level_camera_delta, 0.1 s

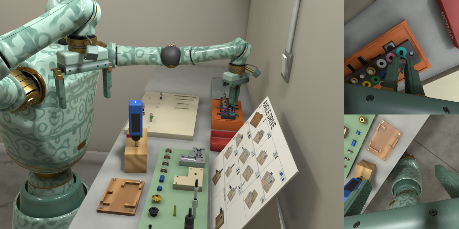R -201 319 809, 0 100 0, -76 0 -65, 110. L 271 511 1327, 0 100 0, -78 0 -63, 11. Base. Camera 631, 2 40 92, 100 -4 0

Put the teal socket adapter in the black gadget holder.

R499500500 L501506500500500499489 B500500500
